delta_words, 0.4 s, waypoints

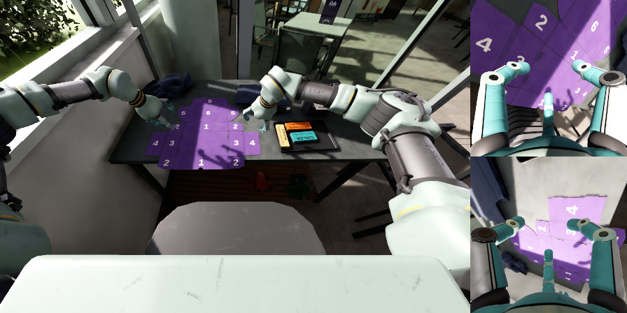R 98 460 519, -8 91 41, -60 28 -75, 73, tips 0 -51 147, 36 21 147, -36 21 147. L -289 469 522, 28 90 32, 31 -40 86, 74, tips 0 50 147, 36 -21 147, -36 -21 147. Base. Camera 1401, 0 82 58, 100 0 0

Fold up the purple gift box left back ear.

R left 37 down 68 away 87 tipaway 11 ccw 22 tipright 2 close 13t500508500i498498500m502499500 L left 44 down 63 away 86 tipaway 4 ccw 28 tipright 11 close 13t500491499i498501500m502501500 B500500500
